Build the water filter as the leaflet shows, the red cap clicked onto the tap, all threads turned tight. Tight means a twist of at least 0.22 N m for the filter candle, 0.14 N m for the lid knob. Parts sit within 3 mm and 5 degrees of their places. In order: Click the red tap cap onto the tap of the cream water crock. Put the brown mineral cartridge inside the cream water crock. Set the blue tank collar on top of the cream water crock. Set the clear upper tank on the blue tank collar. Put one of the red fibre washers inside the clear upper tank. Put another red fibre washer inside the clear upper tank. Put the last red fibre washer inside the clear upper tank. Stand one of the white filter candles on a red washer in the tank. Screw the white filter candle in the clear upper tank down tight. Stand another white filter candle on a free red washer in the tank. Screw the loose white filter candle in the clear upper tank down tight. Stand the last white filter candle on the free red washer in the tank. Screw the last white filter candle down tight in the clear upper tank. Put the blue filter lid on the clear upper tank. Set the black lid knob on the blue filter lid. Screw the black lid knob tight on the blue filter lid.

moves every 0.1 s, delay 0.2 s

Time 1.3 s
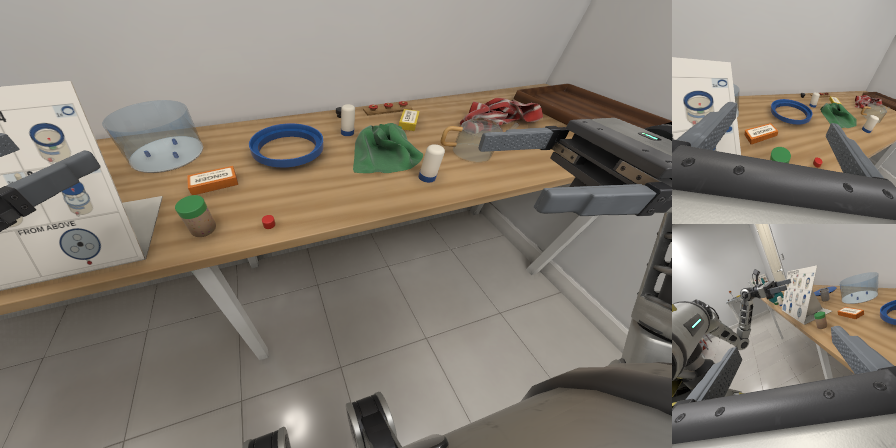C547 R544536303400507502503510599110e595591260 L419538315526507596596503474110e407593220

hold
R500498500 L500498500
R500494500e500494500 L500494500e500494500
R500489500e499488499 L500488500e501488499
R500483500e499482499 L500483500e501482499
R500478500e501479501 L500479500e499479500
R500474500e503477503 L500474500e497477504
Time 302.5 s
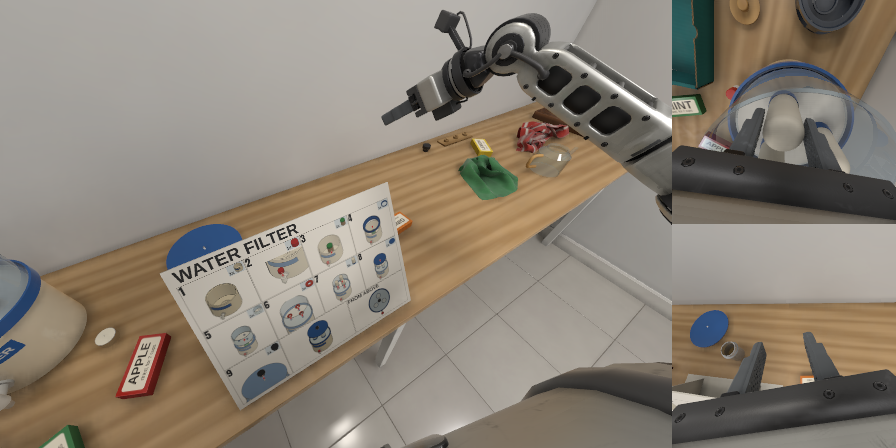C547 R530555377445565553569500572047e606544298 L329591287500600500449499586047e375543232

L500500500499445500500
L500500500500444500500
L500500500500444500500
L500500500500457500500e501505502
L500500500500480500500
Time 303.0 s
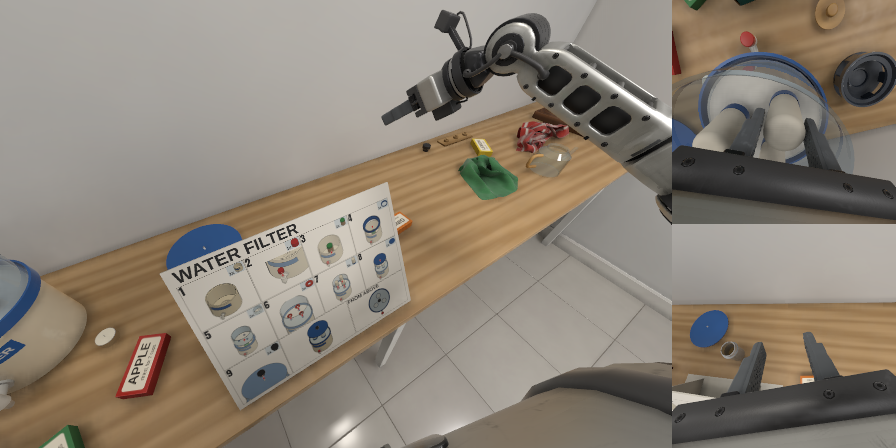C547 R530555377445565553569500572047e606544298 L329591287500600500401500488047e375544233

L500500500500495500500
hold
hold
L500500500500501500460
L500500500500500500460
L500500500500500500460
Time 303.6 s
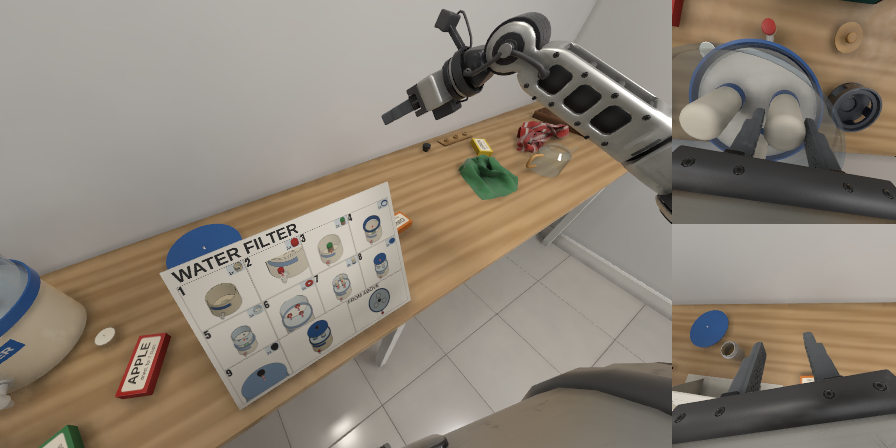C547 R530555377445565553569500572047e606544298 L329590287500600500408500461047e376545233

L500500500500500500490
L500500500500513500490
L500500500500535500490
L500500500500550500500
L500500500500554500500
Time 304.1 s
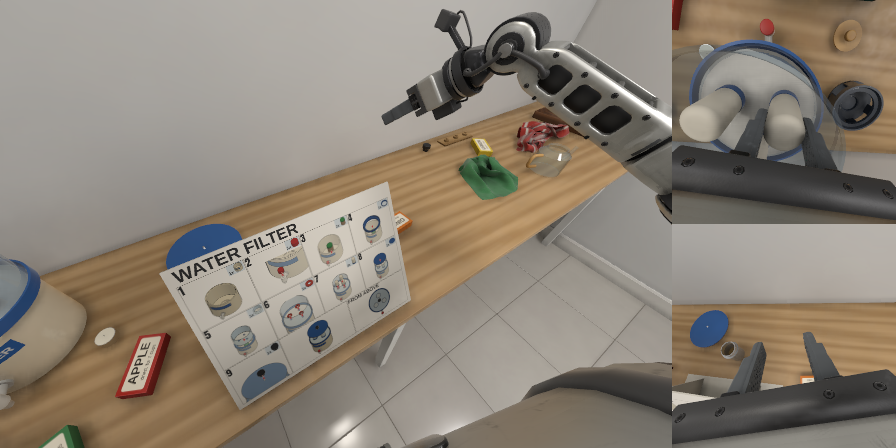C547 R530555377445565553569500572047e606544298 L329590287500600500405500468041e376545233

L500500500500555500500
L499500500500555500500
L499500500500555500500
L500500500500555500500
L500500500500555500500
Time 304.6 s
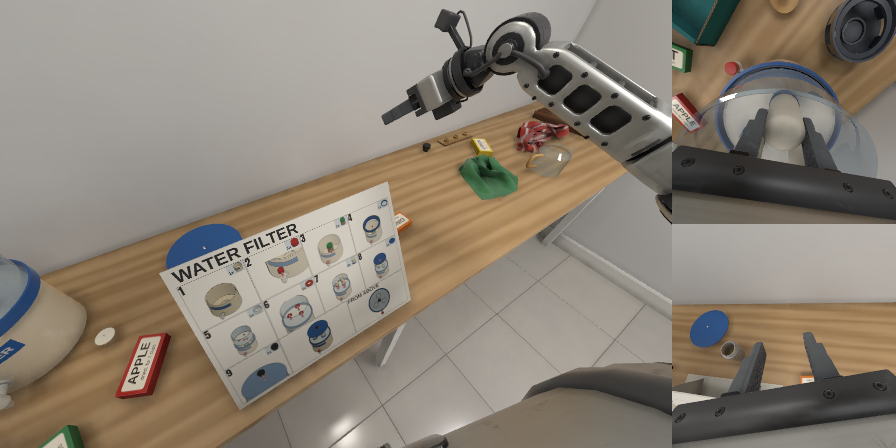C547 R530555377445565553569500572047e606544298 L329590287500600500421500562041e375543232

L500500500500555500500
L500500500500555500500
L500500501500555500500
L500500501500556500500
L500500501500556499500
